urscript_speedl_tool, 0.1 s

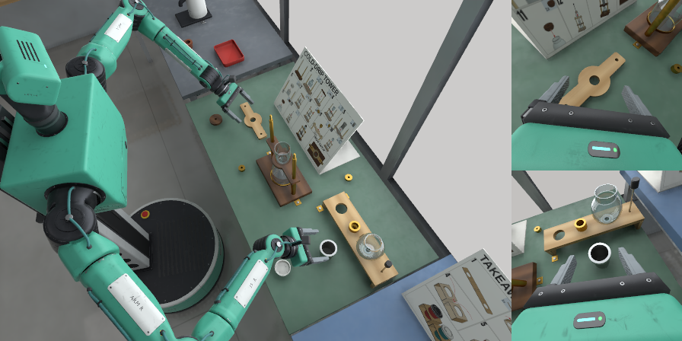R 117 1088 330, 77 61 21, 26 0 -97, 82. L -143 1156 959, 65 68 -35, -48 1 -88, 104. Base. Camera 1215, -7 87 49, 100 8 0

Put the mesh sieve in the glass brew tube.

speedl(in_tool([-0.004, -0.003, 0.042, 0.00, 0.00, 0.00]), a=5) # right
rq_move(64) # right
speedl(in_tool([0.000, 0.000, 0.000, 0.00, 0.00, 0.00]), a=5) # left
rq_move(15) # left
set_base([0.000, 0.000, 0.00])
